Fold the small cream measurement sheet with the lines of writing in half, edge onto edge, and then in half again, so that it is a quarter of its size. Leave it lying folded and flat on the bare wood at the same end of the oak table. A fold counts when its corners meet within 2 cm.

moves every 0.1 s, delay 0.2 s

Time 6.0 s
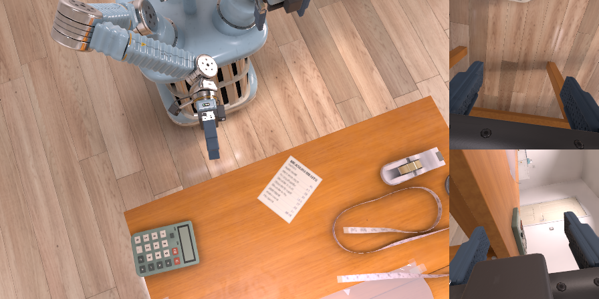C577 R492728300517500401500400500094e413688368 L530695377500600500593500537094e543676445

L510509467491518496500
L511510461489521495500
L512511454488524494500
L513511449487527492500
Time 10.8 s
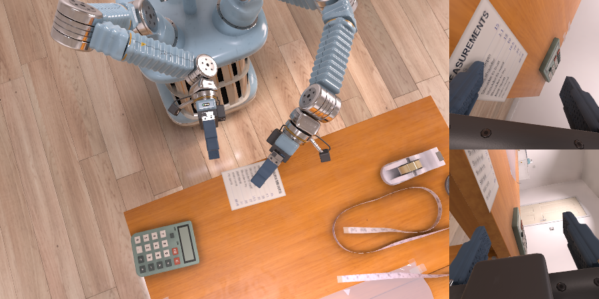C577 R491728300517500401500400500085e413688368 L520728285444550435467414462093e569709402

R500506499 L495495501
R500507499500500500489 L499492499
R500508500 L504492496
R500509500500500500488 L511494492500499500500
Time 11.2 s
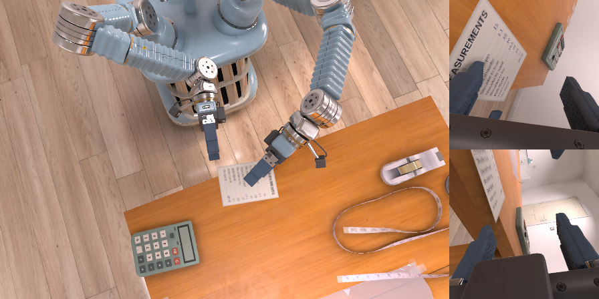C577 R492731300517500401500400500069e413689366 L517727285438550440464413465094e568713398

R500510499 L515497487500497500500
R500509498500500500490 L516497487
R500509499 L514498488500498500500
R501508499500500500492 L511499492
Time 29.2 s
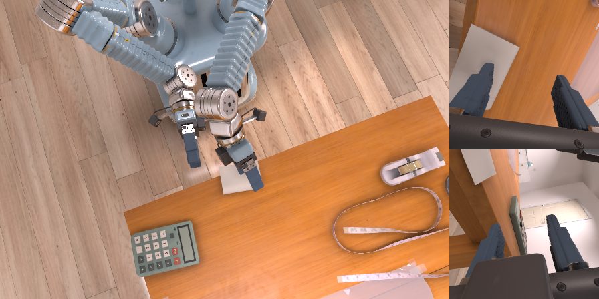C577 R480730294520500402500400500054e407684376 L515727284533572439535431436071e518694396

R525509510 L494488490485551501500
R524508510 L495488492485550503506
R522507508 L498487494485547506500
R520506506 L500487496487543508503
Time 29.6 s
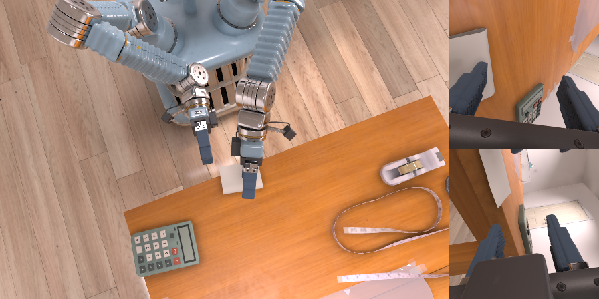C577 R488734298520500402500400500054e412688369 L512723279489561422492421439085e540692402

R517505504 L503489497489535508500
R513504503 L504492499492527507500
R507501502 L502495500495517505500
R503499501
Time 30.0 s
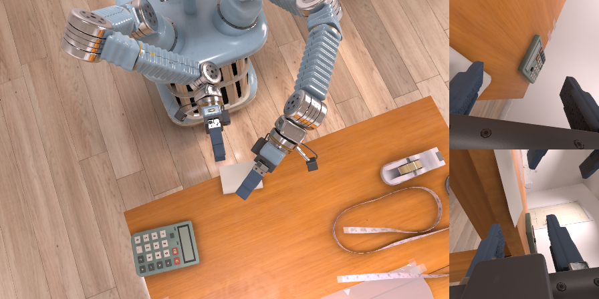C577 R496737300520500402500400500054e419691362 L512719277443546432470411465094e559710393

hold
R500498501
L500499501
hold
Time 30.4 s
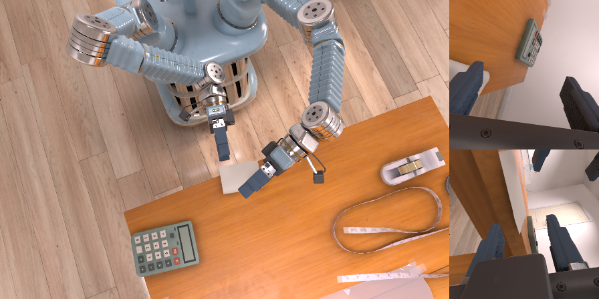C577 R498738300520500402500400500054e421692361 L512718277431541440469409473094e559717388

L500499501
L499504501500501500500
L498510501500502500500
L498514502500502500500
L498515502500502500500
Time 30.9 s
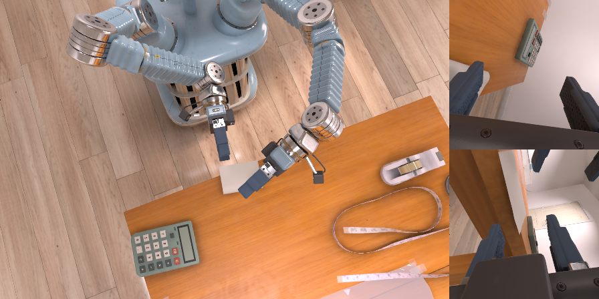C577 R498738300520500402500400500054e421692361 L512719277431541440469409473094e560718388

L498513502
R500498500500500500497 L499511501
R500498499 L500507501
R500499498 L500505501
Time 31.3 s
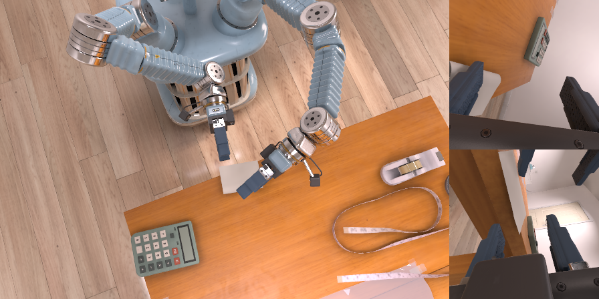C577 R498738300520500402500400500054e421692361 L511725277430541442469409474094e562720388

R500499496 L498502504
R501500494 L498501508
R502499493 L496501514500499500500
R502500493500500500495 L496501517501498500500
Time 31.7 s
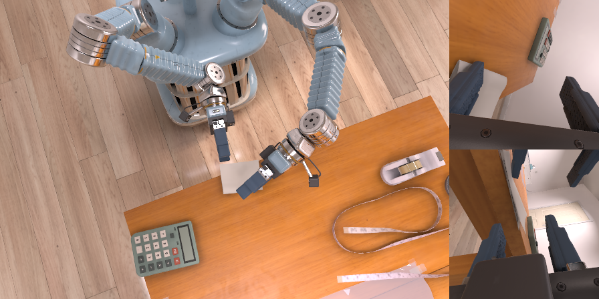C577 R499738299520500402500400500051e421693361 L511727277430540442469409474093e563721389

R501500493 L496501518501498500500
R501501493500500500491e500507493 L497501515501498500500
R501501494 L498501510
R501501494500500500485
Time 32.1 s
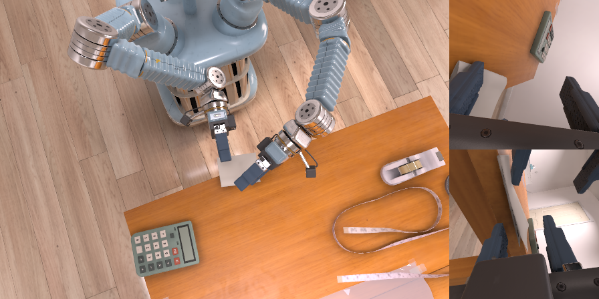C577 R499738296520500402500400500046e421694359 L510727282431540440470408474093e568717394

R501501495
R501502497
R500501499
R500499500
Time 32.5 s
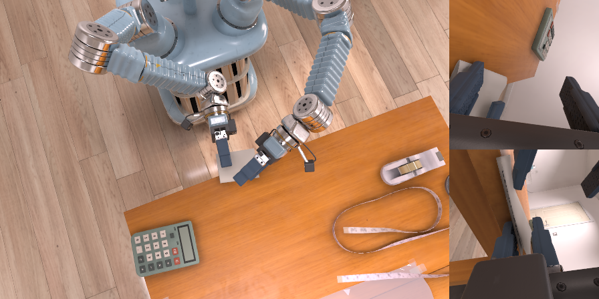C577 R500739294520500402500400500022e421696357 L509727285431540439470408473093e570716397

hold
R500498501500500500478
hold
hold
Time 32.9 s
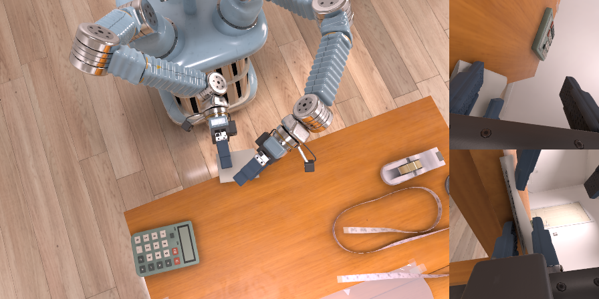C577 R500740293520500402500400500022e421696357 L509727285431540439470408473093e570716397

hold
hold
hold
R500495500498500509500
R501492501497500519500
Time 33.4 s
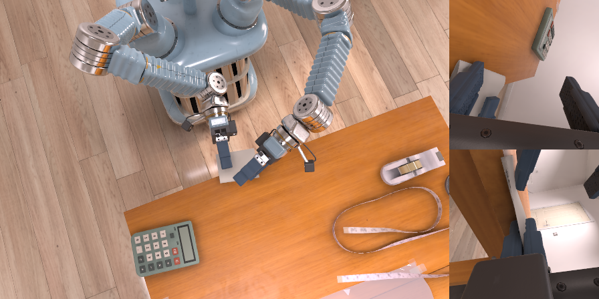C577 R500740293520500402500400500006e421696357 L509727285431540439470408473093e570716397

R502489501495500528500
R503489501495500534500
R504490499494500539500 L500501499
R504491498493500543500 L501501497
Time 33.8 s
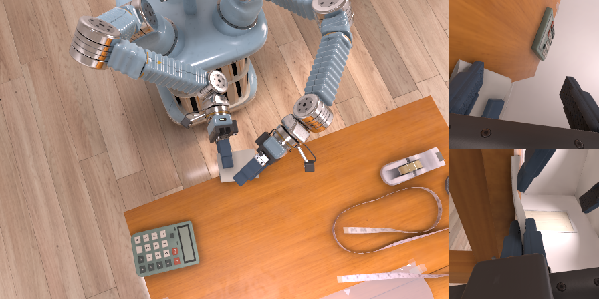C577 R501737293520501402527404505006e422694360 L509727285431540439470408473093e570716397

R505494495493500545500 L502501493
R507495492493500547500e510497502 L503502491
R508497489493500546500e512501498 L505502487
R509499485493500544500 L507501483
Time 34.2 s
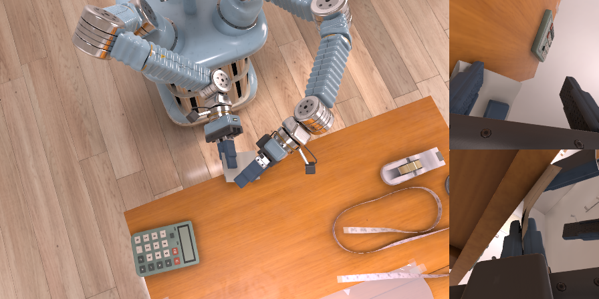C577 R502735292519502402575435513006e425690364 L510727283431540440470408473093e569717396

R510502483494500540500 L507501481
R510502483495500536500 L507501481
R508503486496500529500 L506501484
R505504490497500522500 L505501488
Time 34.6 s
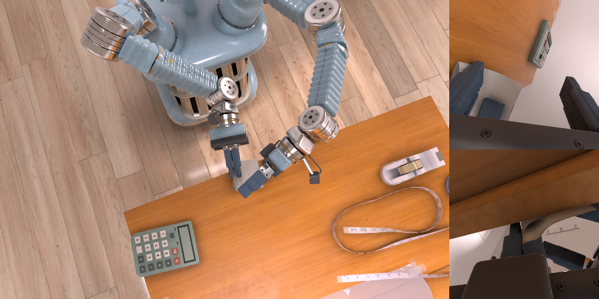C577 R506735286517503401598486516006e430690363 L512727277431540440470408473093e565720390

R503502495498499515500 L502502493
R502500499498499510500
R500500501499500505500
hold
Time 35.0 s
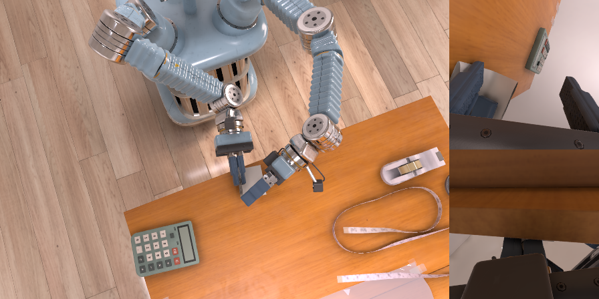C577 R508736282516503401598514517006e435692362 L514727273431540440470408473093e560723386

hold
R501497501500500501500 L501503499
R503493501500500502500
R505489501500500503500
R507487502
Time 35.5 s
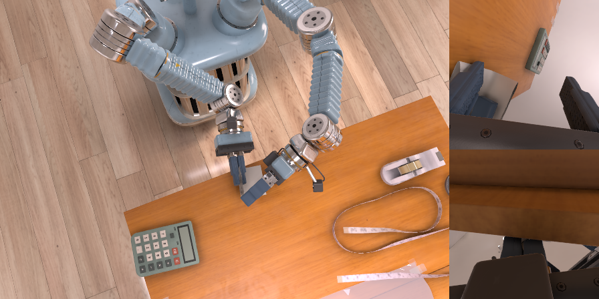C577 R509736282516503401597518516006e435692362 L514727273431540440470409473093e560723386

R509488502500500502500 L500504499
R511490503499500502500
R512492503499500503500
R511495503499500505500
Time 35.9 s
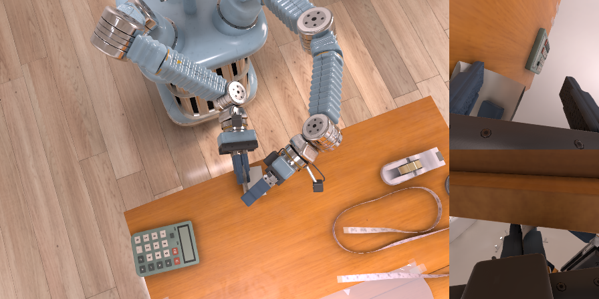C577 R511732283516503401597521516006e436691364 L514727273431540440470408473093e560723386

R509497502498500514500
R507498502497500525500
R505500502496499537500e508499503
R503501502495499544500e508499504
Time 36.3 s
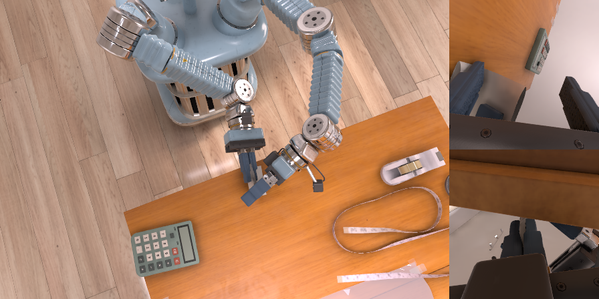C577 R515731283516503401594529516006e439691364 L514727273431540440470408473093e560723386

R501502501495499546500
R500502501495499545500
R497503501496499543500
R496504501496498541500
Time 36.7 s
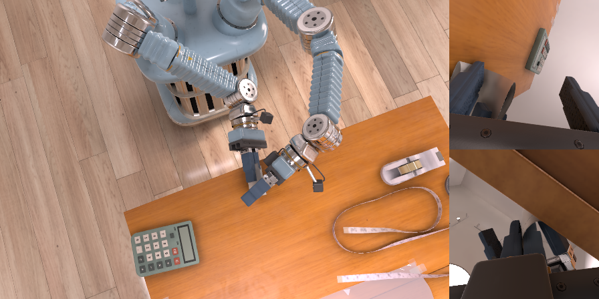C577 R517732284514504401566574513006e443690366 L514727273431540440470408473093e560723386

R496505501498498538500
R495504501499498535500
R495504501501498526500
R495503501502499518500
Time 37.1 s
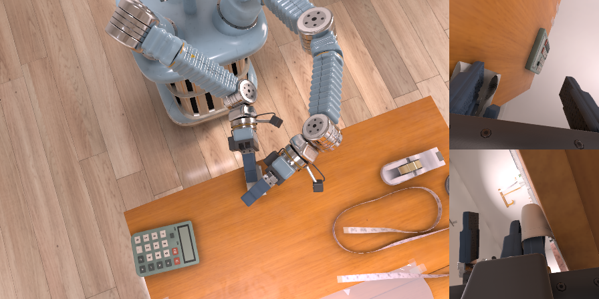C577 R516734283514506401517598508006e445689369 L514727273431540440470408473093e560723386

R496503501502500510500
R496503502502500507500
R496503502502501503500
R496503502502501501500
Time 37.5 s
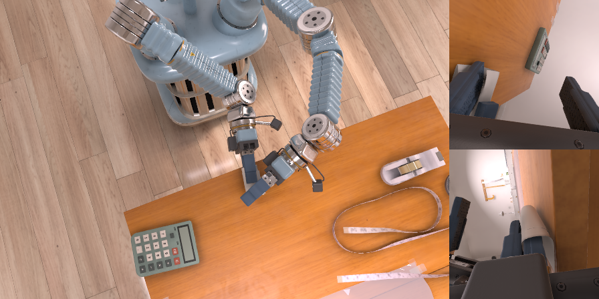C577 R516735283514510402490599508006e445688370 L514727273431540440471408473093e560723386

hold
R496503502502501500500
hold
hold
R497501501 L502501499
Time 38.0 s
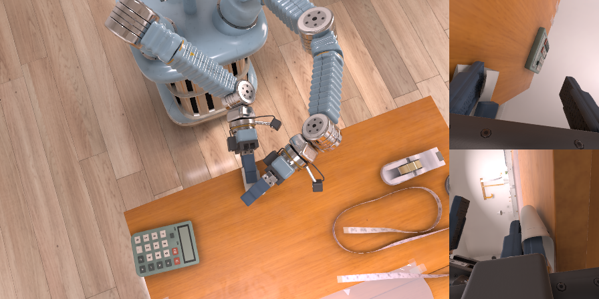C577 R516735283515510402489599508006e445688370 L514727273431540440471408473093e560723386

R498499501501500500500 L503498500500500498497
L507498502499499498500
R497500502501500499500 L511498504499499498491
R498500503501499497500 L514497506500498499500
R498502502501498496500 L516499506500497500493
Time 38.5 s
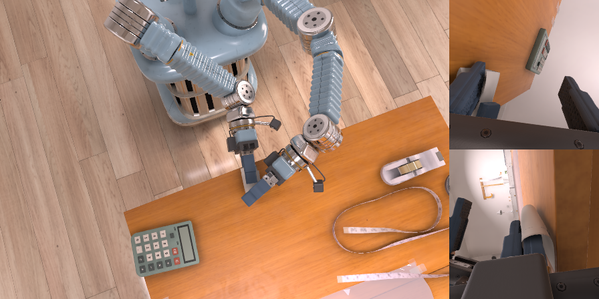C577 R515735283515511402489599509006e444688370 L515727273431540440470408473090e560723386

R498503501502498496500 L518501506500496500500
R499502501502498497500 L517500505500496499492
R499501501 L513496502503496497500
L509493500505495495500
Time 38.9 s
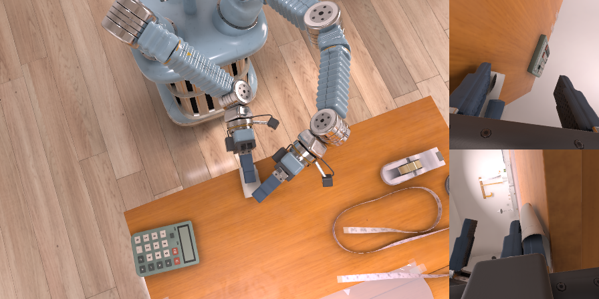C577 R515736284518511402493599510006e443687370 L521728275434540437471409472078e565721390

L504493500
L501495501502498498500
hold
L499498500500500499500
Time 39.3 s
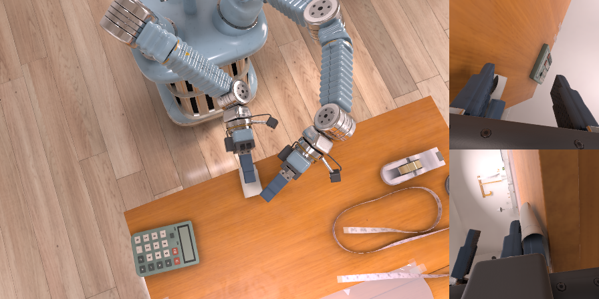C577 R515736284519512403494599511006e442687370 L525726275439546435469411466070e564718391

hold
L499499501
L496497501500500500497
L491494500501501499500
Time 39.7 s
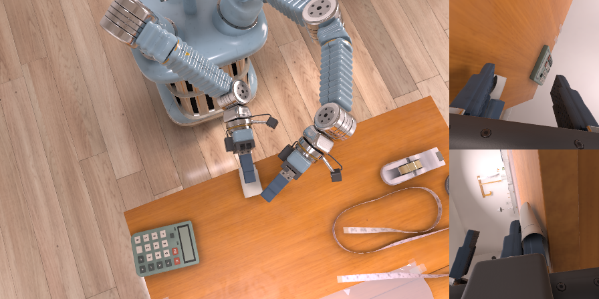C577 R515736284519512403494599511006e442687370 L525726275440547435468412466070e563718391

L486492498502501498495
L484492497
L484495498501500499496
L487501499
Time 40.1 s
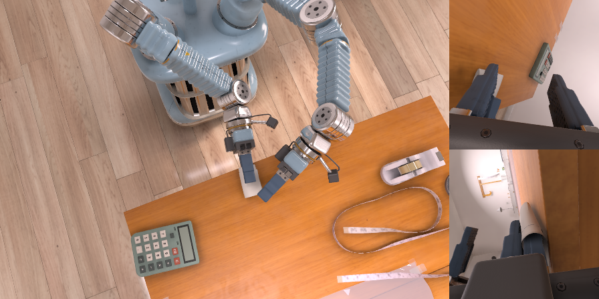C577 R515736284519512403494599511006e442687370 L522724275440549437467413465061e560717389

L491507499
L495510500
L498511500
L500510501
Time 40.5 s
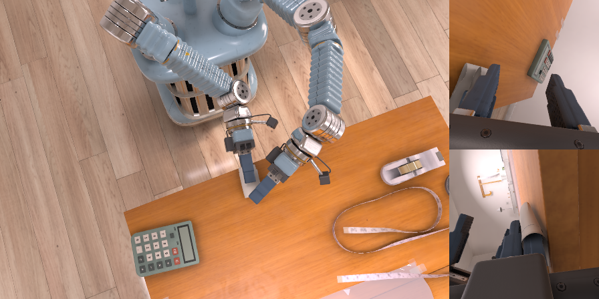C577 R515736284519512403494599511006e442687370 L518724274440550437466413464057e557717388

R499499500500500500510 L499510501
R499498500500500500506 L499509501
R499498501500500499500 L498508500
R499499501500500498500 L499507500
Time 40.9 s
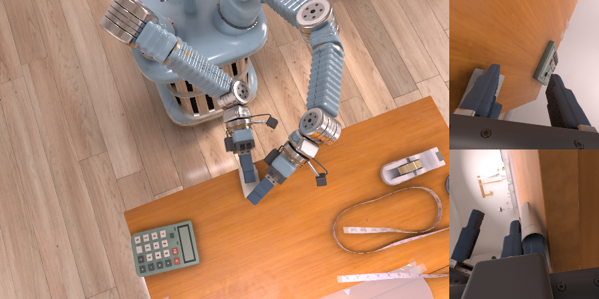C577 R515736284519512403494599511010e442687370 L517729274440550437466413464057e560718388

R499496501498500497500 L499504500
R499496501498500497500
R499497501498500498500
hold
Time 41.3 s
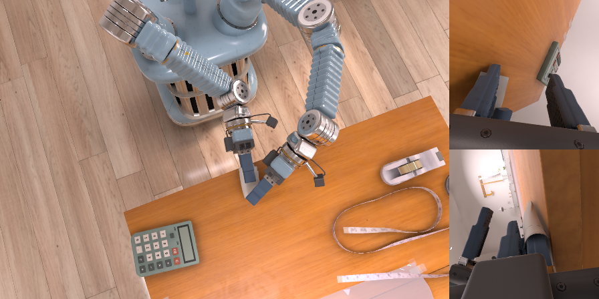C577 R515736284519511402496599510012e442687370 L517732273440549437466413464057e561718389

R499498501499501499500
hold
hold
R498498507
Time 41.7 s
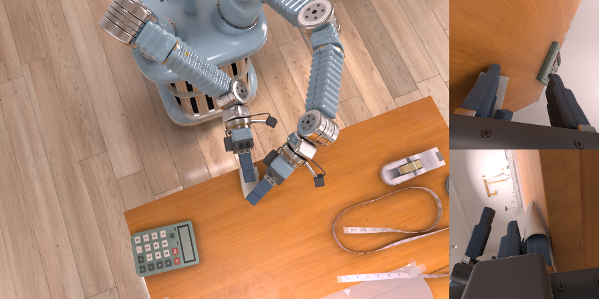C577 R515735284519509402498600509012e442687370 L517732273440549437466413464057e561718388

R497498514e495497502
R496497522
R495498526500500501505
R495497530500500502500
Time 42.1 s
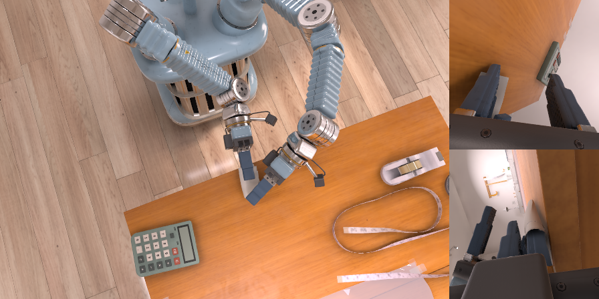C577 R514735286519509402499600509012e441687371 L517732273440549437466413464057e561718388

R494496530500499501514
R492493522502497489500
R490489512505496473519 L499502500
R488485504510496455500
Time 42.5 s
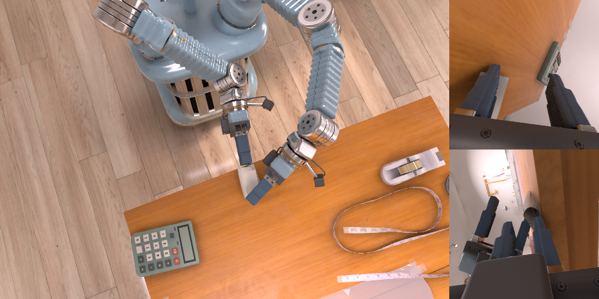C577 R512735297519509402497600508031e438683375 L517732273440549437466413464057e561718388

R486483500513496444526
R484483496514498440500
R483483493514501441522
R485484491515503442500
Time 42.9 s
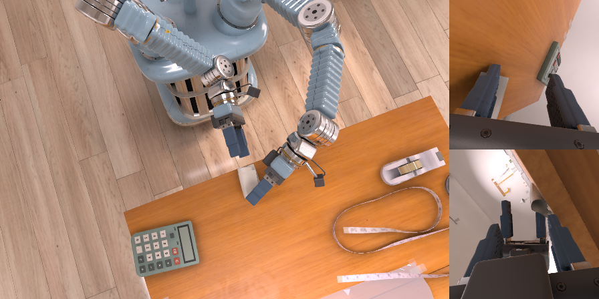C577 R508730300529508405545587521064e428681378 L517732273440549437466413464057e561718388

R486485490516503442507
R490486488517503441500
R494487487517503442500
R498488485518502442500
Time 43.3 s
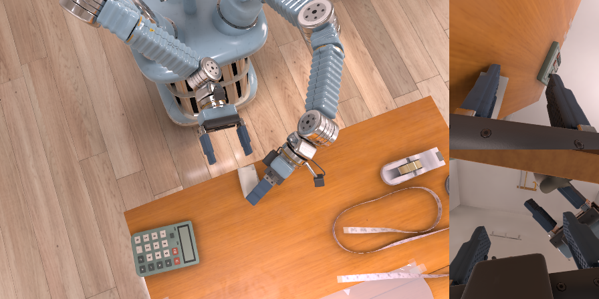C577 R503725297531504405589534531092e421680380 L517732273440549437466413464057e561718388

R501489483517502443500
R506489479518502442500e499509483
R510490477518502443500e502512478
R512490474516502447500
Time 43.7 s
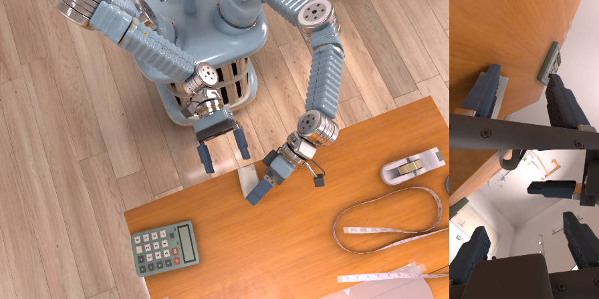C577 R501720290531504405581446525092e418681378 L517732273440549437466413464057e561718388

R514492474514502454500
R515496474509501467500
R516498475506501478500
R515500478503500487500
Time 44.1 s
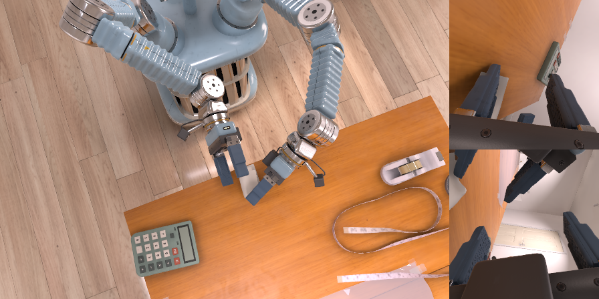C577 R506717281531504405525403505092e420686369 L517732273440549437466413464057e561718388

R513500483501500491500
R507500490500500495500
hold
hold
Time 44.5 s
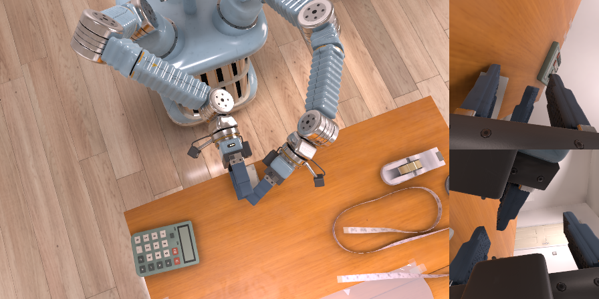C577 R511717272531503405502400498092e425692361 L517732273440549437466413464057e561718388

hold
hold
R500502499
R501505498
R501509498
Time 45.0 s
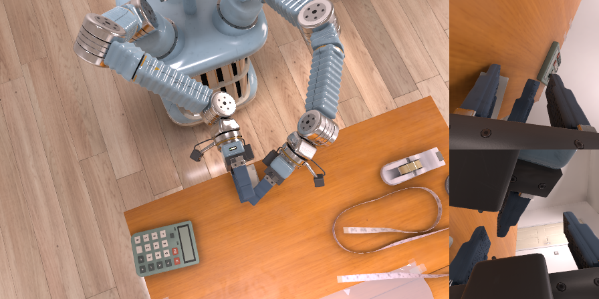C577 R512717271531502405501400498092e425693360 L517732273440549437466413464057e561718388

R501509499
R501508500
R501506500
R500504501 L500500501
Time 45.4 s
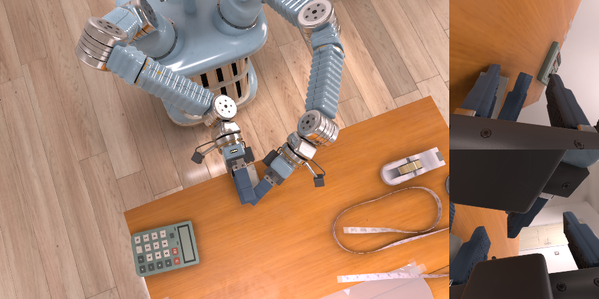C577 R513721270531502405501400498092e426694359 L517732273440549437466413464057e561718388

R500504501 L500497501
R501504501 L502494501
R502504501 L504490502
R502503501 L507487504500499500500
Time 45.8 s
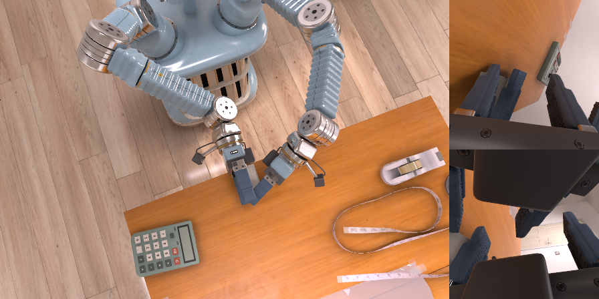C577 R513723270531502405501400498092e427695358 L517732273440550437466413464057e561718389

R501503501 L510486505500498500503
R501503501 L513486507500497500500
L515485508500495500508
R500502501500500500503 L517483510500492500500
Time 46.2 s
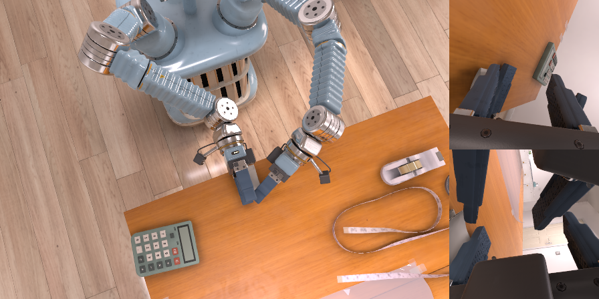C577 R514725270531502405501400498092e427695357 L520727275441550436467413463060e561717390

R500501501 L519480512500490500506
L520479513500489500500
L517481512500489500500
L510488508
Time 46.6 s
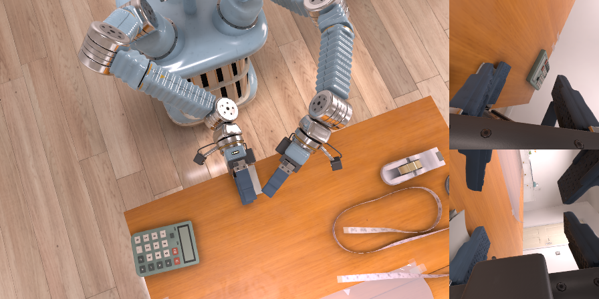C577 R514725270531502405501400498093e427695357 L527721279448550430471413460072e564711396

L504494504500497499500
hold
hold
hold
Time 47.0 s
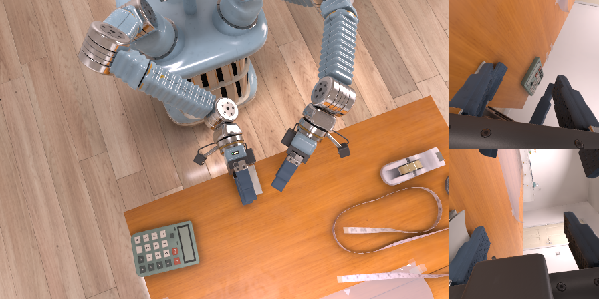C577 R514725270531502405501400498093e427696357 L530717281455550426474413457072e565705402

hold
R501501500 L502495506500498500503
R501500498 L504491511500496500506
R503500495 L507486517500495500500e505488519
R504500490 L508484519500494500505
R506500485 L510482523500492500500
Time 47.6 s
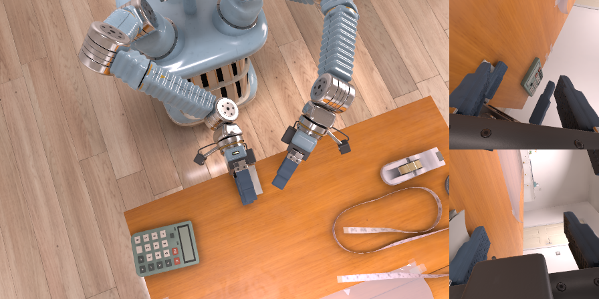C577 R514725270531502405501400498093e427696357 L531716283457550425475413457078e565703405

R506500483 L510480525500492500505
R506500484 L512480526500491500500
R505500488 L512480524500492500503
R502498493 L511482523500492500500
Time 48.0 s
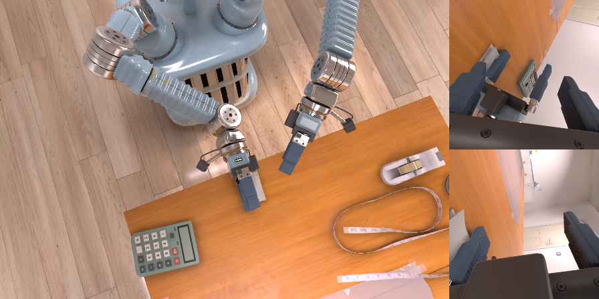C577 R516725265531503405501400497093e430698355 L535710291464550421479413455088e566696416

R500495497 L509483521500493500503
R497488500 L507486518500494500500
R496480503 L506489514501496500500
R495476504 L503493508501498500500
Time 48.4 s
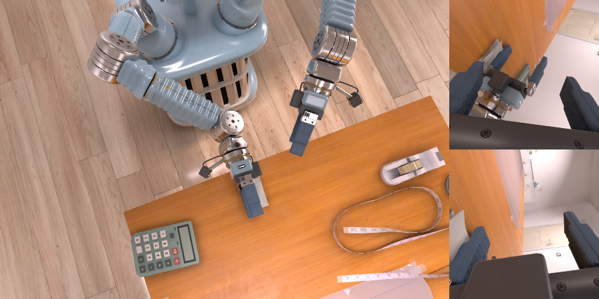C577 R517724261531503405501400497094e431699353 L539703300473550418485413453094e563689427

R495476505 L501496504500499500500
R496484503
R498491502
hold
